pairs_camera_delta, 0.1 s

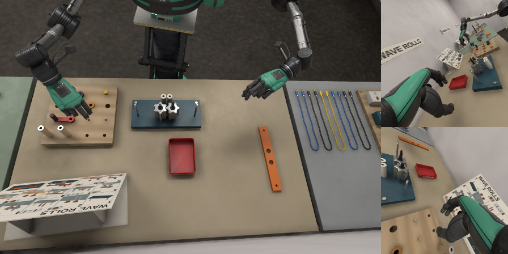R -388 -65 797, -8 41 91, 69 68 -24, 36, tips 15 22 124, 24 72 125, 7 72 125, -10 40 66, -22 39 59. L 232 -123 854, -50 58 65, 69 -20 70, 53, tips 15 -13 124, 24 -81 126, 7 -80 126, -10 -40 66, -22 -39 60. Base. Camera 924, 9 -40 -91

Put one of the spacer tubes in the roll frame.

R: position x=-50 y=+22 z=-3 rotation rx=+0.2 ry=-1.2 rz=-1.4 grip=+1 thumb thumb_x=+0 thumb_y=-1 thumb_z=+0 index index_x=+0 index_y=+0 index_z=+0 middle middle_x=+0 middle_y=-1 middle_z=+0 ring ring_x=+0 ring_y=+0 ring_z=+0 little little_x=+0 little_y=+0 little_z=+0 | L: position x=+0 y=+0 z=+0 grip=+1 thumb thumb_x=+0 thumb_y=+0 thumb_z=+0 middle middle_x=+0 middle_y=+0 middle_z=+0 ring ring_x=+0 ring_y=+0 ring_z=+0 little little_x=+0 little_y=+1 little_z=+0 | base forward=+0 left=+0 turn_left=+0.0
